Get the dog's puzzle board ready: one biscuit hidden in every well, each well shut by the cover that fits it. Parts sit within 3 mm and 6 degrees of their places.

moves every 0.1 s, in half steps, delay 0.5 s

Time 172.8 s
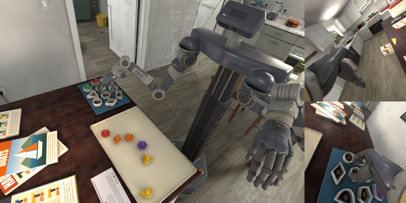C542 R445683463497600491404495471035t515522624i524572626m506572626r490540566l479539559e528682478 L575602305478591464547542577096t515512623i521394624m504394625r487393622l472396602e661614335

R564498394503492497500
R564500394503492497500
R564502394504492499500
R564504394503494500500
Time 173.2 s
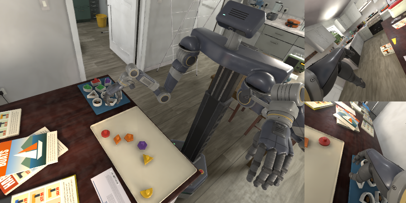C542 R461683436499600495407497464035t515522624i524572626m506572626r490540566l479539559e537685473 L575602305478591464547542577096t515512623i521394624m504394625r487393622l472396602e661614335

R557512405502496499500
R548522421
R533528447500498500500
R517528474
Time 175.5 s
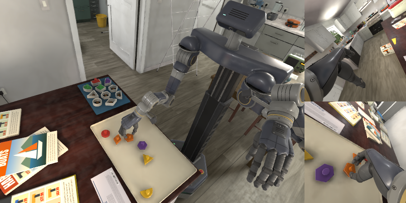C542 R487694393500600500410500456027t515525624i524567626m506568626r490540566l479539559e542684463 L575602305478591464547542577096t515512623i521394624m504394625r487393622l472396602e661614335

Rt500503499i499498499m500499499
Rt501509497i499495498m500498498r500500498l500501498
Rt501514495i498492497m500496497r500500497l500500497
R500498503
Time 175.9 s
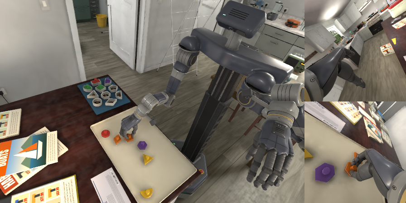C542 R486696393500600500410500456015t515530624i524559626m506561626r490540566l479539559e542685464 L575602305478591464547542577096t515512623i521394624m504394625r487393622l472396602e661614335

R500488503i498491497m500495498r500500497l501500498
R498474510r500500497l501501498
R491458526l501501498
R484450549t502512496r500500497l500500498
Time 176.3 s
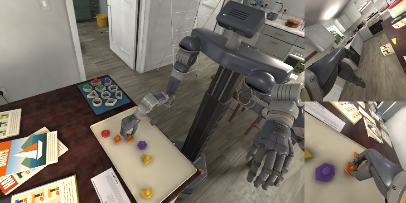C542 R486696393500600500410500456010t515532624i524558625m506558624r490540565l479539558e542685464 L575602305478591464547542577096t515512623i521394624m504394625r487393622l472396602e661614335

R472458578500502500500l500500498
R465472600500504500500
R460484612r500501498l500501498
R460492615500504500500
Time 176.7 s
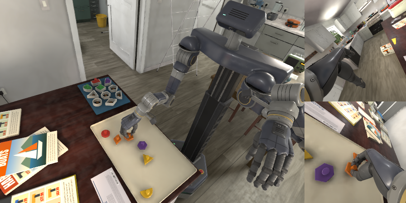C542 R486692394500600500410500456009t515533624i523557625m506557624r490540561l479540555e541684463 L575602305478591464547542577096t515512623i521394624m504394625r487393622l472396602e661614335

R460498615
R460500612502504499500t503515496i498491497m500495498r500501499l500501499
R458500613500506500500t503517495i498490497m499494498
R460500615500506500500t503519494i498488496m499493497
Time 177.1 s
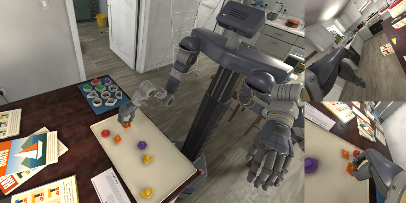C542 R479684412500600499409500458009t515533623i523557625m506557624r490540559l479540553e541685468 L575602305478591464547542577096t515512623i521394624m504394625r487393622l472396602e661614335

R460500615t503516495i498489496r499501499
R458500613501504502500t503518494i498488495
R458500613501506502500e474492522
R460500612500504500500r500501499
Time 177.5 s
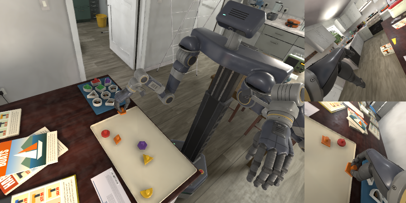C542 R471684434500600500408500460009t515533623i523557625m506557624r490541557l478541552e542686473 L575602305478591464547542577096t515512623i521394624m504394625r487393622l472396602e661614335

R461500614500504500500
R463502610
R468504594
R474508576500502500500
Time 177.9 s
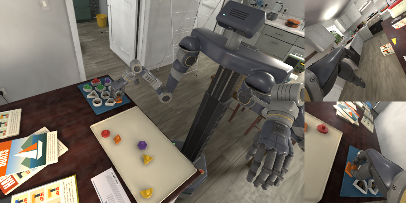C542 R462684459500600500407500463008t515533624i524557626m505557624r490542556l478542551e539686477 L575602305478591464547542577096t515512623i521394624m504394625r487393622l472396602e661614335

R483512550
R493514525
R498508510
hold
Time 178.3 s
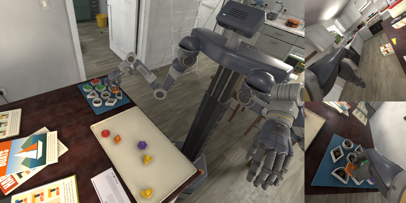C542 R452684484500600500406500466008t515534624i524557625m505557624r490543556l478542551e531683482 L575602305478591464547542577096t515512623i521394624m504394625r487393622l472396602e661614335

hold
hold
hold
R503500500
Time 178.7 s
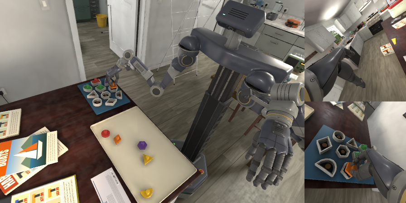C542 R448687496500600499406500467008t515534624i524557625m505557624r490543556l478542551e528682485 L575602305478591464547542577096t515512623i521394624m504394625r487393622l472396602e661614335

hold
R503500500
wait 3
R501498502497504500500
R503500503493510501500
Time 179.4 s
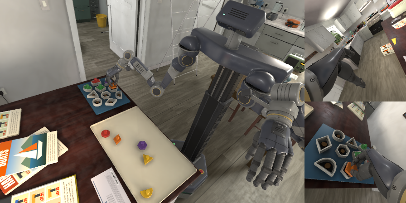C542 R448688495500600500406500467008t515534624i524557625m505557624r490543556l478542551e528682485 L575602305478591464547542577096t515512623i521394624m504394625r487393622l472396602e661614335

R503502503491512502500
R501504502494508502500
R501508502
R501514502500502500500
R501514502
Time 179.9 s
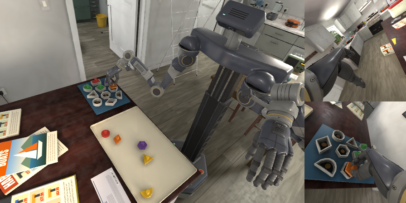C542 R448688495500600498405499469008t515534624i524557625m505557624r490543556l478542551e528682485 L575602305478591464547542577096t515512623i521394624m504394625r487393622l472396602e661614335

R501512502
hold
hold
Rt504518493i497488495
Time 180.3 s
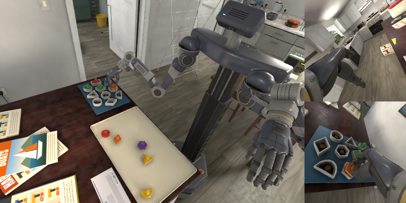C542 R448689495499600495404497474008t515534624i524557625m505557624r490543556l478542551e530683485 L575602305478591464547542577096t515512623i521394624m504394625r487393622l472396602e661614335

hold
Rt502509497i499494498m500497499
Rt500500501i501500500m500500501
Rt500499500i500501500m500502500
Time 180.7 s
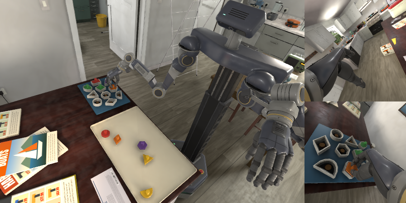C542 R448691495499600495403498474008t515534624i524557625m505557624r490543556l478542551e532684484 L575602305478591464547542577096t515512623i521394624m504394625r487393622l472396602e661614335

Rt500498500i500503500m500503500
Rt500496500i500504500m500504500
Rt500492500i500510500m500509500r500499502l500499501
Rt500487500i499512499m500511500r500497503l501497503
Rt500486500i499509499r500498506l501498505
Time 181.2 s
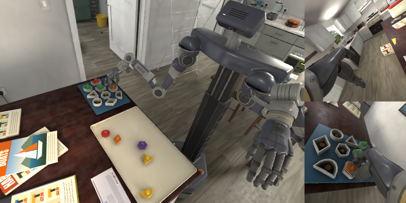C542 R448691495499600495403497474011t515532624i525558626m505558625r490543556l478542551e532683484 L575602305478591464547542577096t515512623i521394624m504394625r487393622l472396602e661614335

Rt500488500i500505500m501505501r500499504l500499503
Rt500498501l500500502
Rt500504501m501502501r500500502l500500502
R501500502
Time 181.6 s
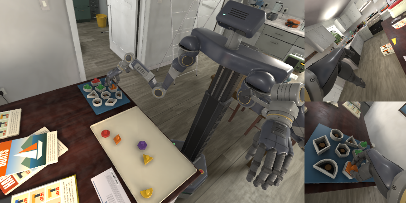C542 R448691495499600495403498474021t515528624i524565626m505564625r490542557l478541552e532684484 L575602305478591464547542577096t515512623i521394624m504394625r487393622l472396602e661614335

R503494500t500504500m500502501r500500502
R503480497r500500502l501500502
R511468479500498500500m500501500r500500502
R524464452500496500500r500500502
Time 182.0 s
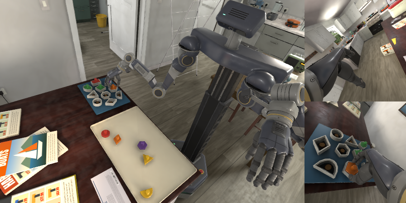C542 R448691495499600495403498474040t515517624i524572625m506571625r490541561l478539556e532684484 L575602305478591464547542577096t515512623i521394624m504394625r487393622l472396602e661614335

R539470423500494500500m500499499r500500502l500500501
R549480398500492500500
R554488389500488500500
R556494387502484499500
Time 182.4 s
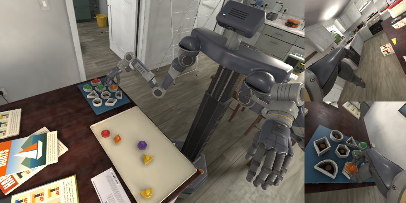C542 R449689495499600495403498474036t515521625i524572625m506572626r490540564l479539558e531683484 L575602305478591464547542577096t515512623i521394624m504394625r487393622l472396602e661614335

R557500386502482499500
R554500386500480500500
R554498386500480500500
R556500387502480499500
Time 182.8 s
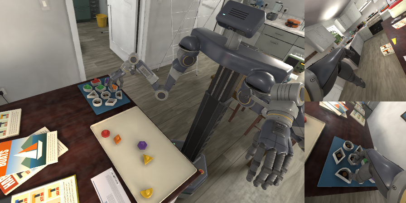C542 R458683476499600495405497469035t515522625i524572625m506572625r490540566l479539559e535685481 L575602305478591464547542577096t515512623i521394624m504394625r487393622l472396602e661614335

R556500387502480499500
R554500386500480500500
R554498386500480500500
R556498387500480500500
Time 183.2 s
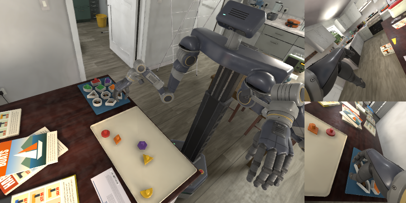C542 R472683446499600497411498454035t515522625i524572625m506572625r490540566l479539559e544687477 L575602305478591464547542577096t515512623i521394624m504394625r487393622l472396602e661614335

R556500387500480500500
R556498387500480500500
R556498387500480500500
R553498387500482500500
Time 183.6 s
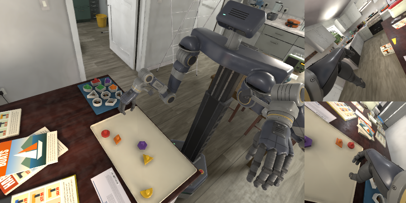C542 R483683424500600498418499442035t515522625i524572625m506572625r490540566l479539559e545687475 L575602305478591464547542577096t515512623i521394624m504394625r487393622l472396602e661614335

R554500389500484500500
R556504387500486500500
R549514398498490501500
R541524416497494500500
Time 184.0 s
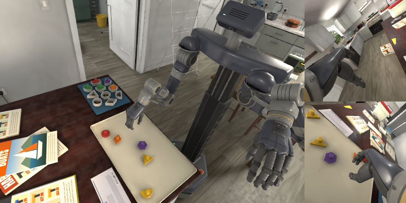C542 R497683395500600500429500429035t515522625i524572625m506572625r490540566l479539559e540684465 L575602305478591464547542577096t515512623i521394624m504394625r487393622l472396602e661614335

R529528442
R514528474
R503522495
R500512503
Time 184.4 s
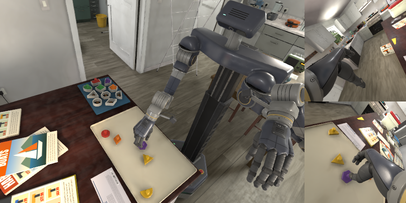C542 R509684370500600501437500422035t515522625i524572625m506572625r490540566l479539559e538678452 L575602305478591464547542577096t515512623i521394624m504394625r487393622l472396602e661614335

hold
R500498503
hold
hold
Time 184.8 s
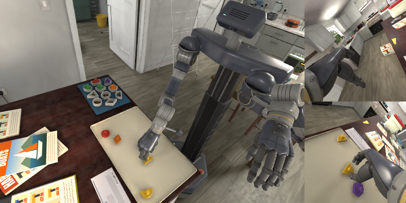C542 R513690361500600500438500422035t515522625i524572625m506572625r490540566l479539559e539677449 L575602305478591464547542577096t515512623i521394624m504394625r487393622l472396602e661614335

hold
R500498506
R498498507
R498498504
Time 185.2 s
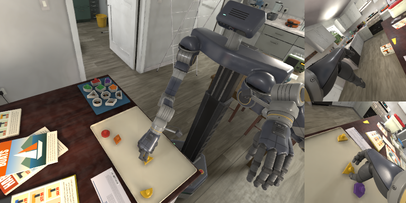C542 R513691361500600500438500422035t515522625i524572625m506572625r490540566l479539559e540678450 L575602305478591464547542577096t515512623i521394624m504394625r487393622l472396602e661614335

hold
hold
R500516503t500505500i499496500m500496500
R500530503t500506500i499495500
R500526503i500495500m500496500
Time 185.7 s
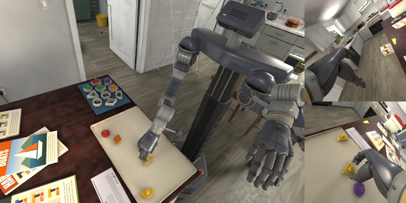C542 R513691362500600500438500422035t515522625i524572625m506572625r490540566l479539559e539678450 L575602305478591464547542577096t515512623i521394624m504394625r487393622l472396602e661614335

R500516503t500505500i500495500m500496500
Rt500505500i500495500m500496500
Rt500505500i500495500m500496500
Rt500505500i500495500m500496500
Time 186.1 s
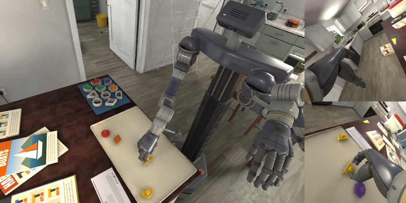C542 R513693361500600500438500422031t515524625i524570625m506570625r490540566l479539559e540678451 L575602305478591464547542577096t515512623i521394624m504394625r487393622l472396602e661614335

Rt500505500i500495500m500496500
Rt500505500i500495500m500496500
Rt500501500i500499500m500495501
Rt500503499i500498499m500499500
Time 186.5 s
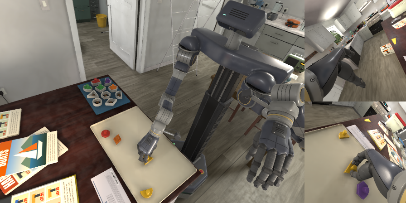C542 R512696361500600500438500422019t515530625i524564625m506565625r490540566l479539559e541679452 L575602305478591464547542577096t515512623i521394624m504394625r487393622l472396602e661614335

R500498503t501511496i499495498m500497498r500500499l500500499
R500486503t501518494i498491497m499494496r500500497l501500497
R497470508t501516495
R483454526500502500500r500500497
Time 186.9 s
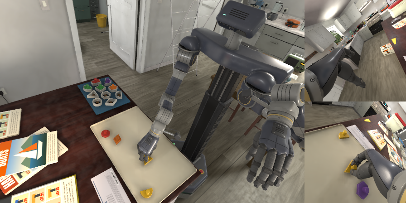C542 R513696361500600500438500422011t515534625i524560626m506561625r490540566l479539559e541679452 L575602305478591464547542577096t515512623i521394624m504394625r487393622l472396602e661614335

R464446544500504500500t502515495r500500497l501501497
R444454570500506500500m500493497
R429468589500510500500t502516494i499491497r500500497
R421484598500514500500t502517494i498490497m500492497r500500497l500500498
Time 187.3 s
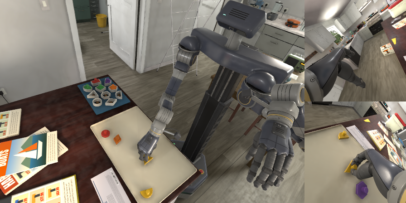C542 R512694362500600500438500422009t515536624i524559625m506560625r490540564l479539558e540679452 L575602305478591464547542577096t515512623i521394624m504394625r487393622l472396602e661614335

R418494601500516500500t502519493i498489496m500491496l500500498
R418498601500518500500t502520493r500501497l500500498
R420498600503518500500t502520492l500501498
R420498600503518500500i498489496
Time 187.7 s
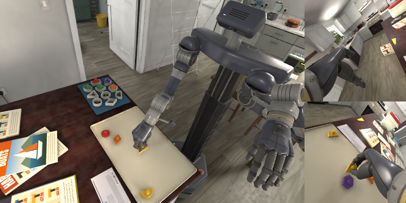C542 R500684376500600499434499425009t515536624i524559626m506560625r490540561l479540554e537679455 L575602305478591464547542577096t515512623i521394624m504394625r487393622l472396602e661614335

R420500600500518500500
R420500600500518500500r499501499l500501500
R418498601500518500500
R420498600500520500500
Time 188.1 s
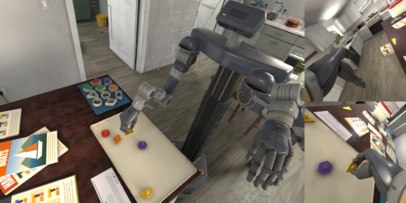C542 R482683398500600500425500434008t515536624i524559625m506560625r490541557l479540552e536682463 L575602305478591464547542577096t515512623i521394624m504394625r487393622l472396602e661614335

R420500600501520502500
R420498600501518502500e466488522
R420498600500518500500
R420498600500518500500
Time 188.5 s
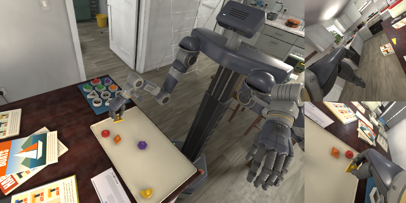C542 R464683419501600500416500445008t515536624i524559625m506560625r490542556l478542551e532682468 L575602305478591464547542577096t515512623i521394624m504394625r487393622l472396602e661614335

R420500600501516502500
R420502600500514503500
R421502595500512503500
R432506583501508502500
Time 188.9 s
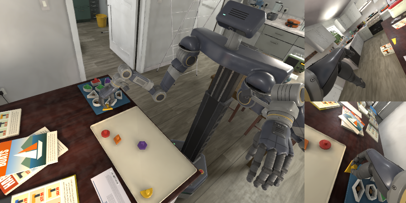C542 R445683441501600500409501458008t515537624i524559625m506560625r490542556l478542551e525679472 L575602305478591464547542577096t515512623i521394624m504394625r487393622l472396602e661614335

R446510569500504500500
R466516546
R483518523
R495510507
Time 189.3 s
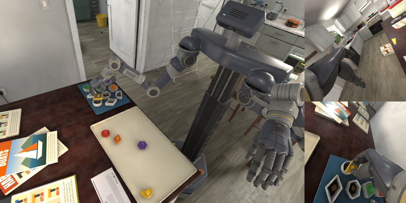C542 R429683460500600500405500468008t515537624i524559625m506560625r490542556l478542551e518675476 L575602305478591464547542577096t515512623i521394624m504394625r487393622l472396602e661614335

hold
R503498500
hold
hold
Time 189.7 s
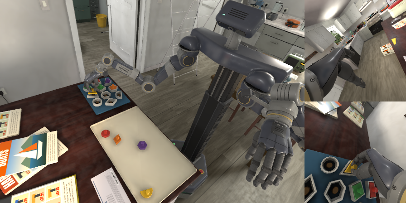C542 R418687473501600500405501470008t515537624i524559625m506560625r490542556l478542551e510669481 L575602305478591464547542577096t515512623i521394624m504394625r487393622l472396602e661614335

Rt503519492m500490495r500501499
R503500500
hold
R503498500
R503498500
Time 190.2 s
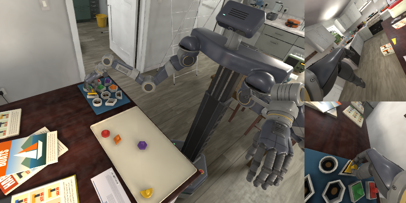C542 R418687473500600500405500470008t515537624i524559625m506560625r490542556l478542551e511670481 L575602305478591464547542577096t515512623i521394624m504394625r487393622l472396602e661614335

hold
hold
R504504502
R506508500
R506512500
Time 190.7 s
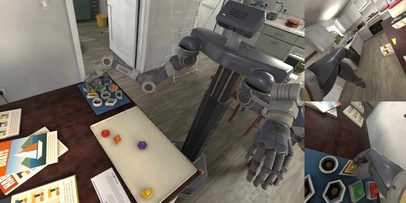C542 R418687473500600500405500470008t516536624i524559625m506560625r490543556l478542551e511670480 L575602305478591464547542577096t515512623i521394624m504394625r487393622l472396602e661614335

R503512500
R501512502
R501510502
hold
R501502502
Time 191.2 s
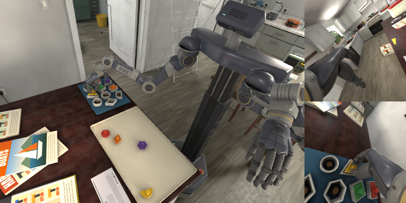C542 R418688473500600500405500470008t516536624i524559625m506560625r490543556l478542551e512670480 L575602305478591464547542577096t515512623i521394624m504394625r487393622l472396602e661614335

hold
hold
Rt502515495i498491497m500493497
Rt500505499i499497499m500498499
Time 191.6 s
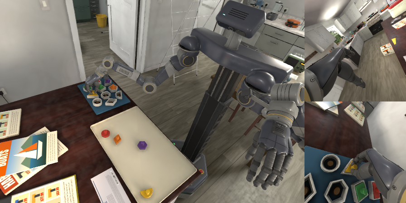C542 R419691473500600500405500470008t515536624i524558625m506559624r490543556l478542551e513671480 L575602305478591464547542577096t515512623i521394624m504394625r487393622l472396602e661614335

Rt500499500i500501500m500501500
Rt500498500i500502500m500502500
Rt500497500i500503500m500503500
Rt500496500i500504500m500504500
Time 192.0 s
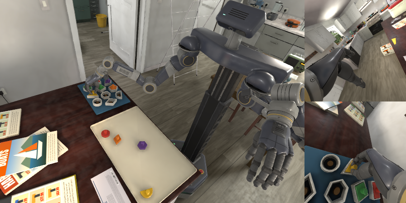C542 R419691473500600500405500470008t515536624i524558625m506559624r490543556l478542551e513671480 L575602305478591464547542577096t515512623i521394624m504394625r487393622l472396602e661614335

Rt500489500i500514500m500513500r500500503l501498502
Ri500515500m500510500r500499504l501497503
Ri500515500m500506501r500498507l500498505
Ri499510500r500499504
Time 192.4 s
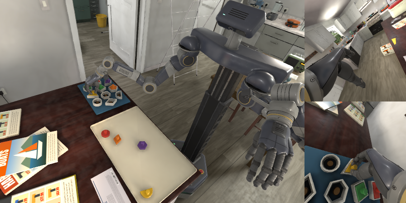C542 R418691473500600500405500470013t515533624i524560625m506562625r490543556l478542551e513671480 L575602305478591464547542577096t515512623i521394624m504394625r487393622l472396602e661614335

Rr500501504l500500502
Ri500502500r500500502l501500502
R501498502i500499500r500500502
R503486500
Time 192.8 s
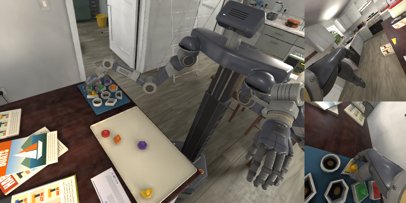C542 R419691473500600500405500470033t515524624i524572625m506572625r490542559l479539553e513671480 L575602305478591464547542577096t515512623i521394624m504394625r487393622l472396602e661614335

R506472498i500497501r500499501l500500502
R521464479501498502500i500495501r500499501
R544464456500494500500
R565474435500490500500r500500501
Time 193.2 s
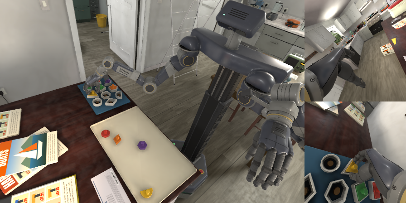C542 R419691473500600500405500470038t515522624i523578625m506572626r490541564l479539557e513671480 L575602305478591464547542577096t515512623i521394624m504394625r487393622l472396602e661614335

R578486419500488500500r500500501
R585494412500484500500
R587498411499482498500
R587500411499480498500
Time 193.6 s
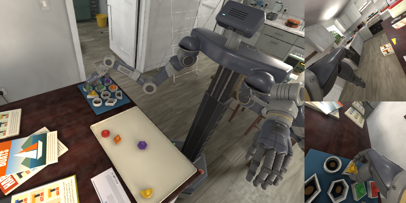C542 R422686470500600500405500469036t515522624i523574626m506572626r490540565l478539559e513671480 L575602305478591464547542577096t515512623i521394624m504394625r487393622l472396602e661614335

R585500412499478498500
R585500412500478500500
R585500412500478500500
R585498412499480498500
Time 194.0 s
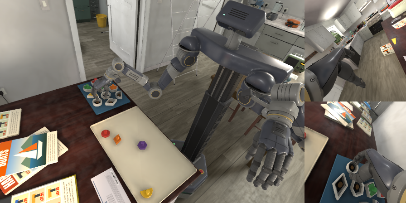C542 R439683451499600500409499459035t515522624i523572626m506572626r490540566l478539559e521677475 L575602305478591464547542577096t515512623i521394624m504394625r487393622l472396602e661614335

R584498413500480497500
R584500413500478497500
R585498412499478498500
R585498412498480501500
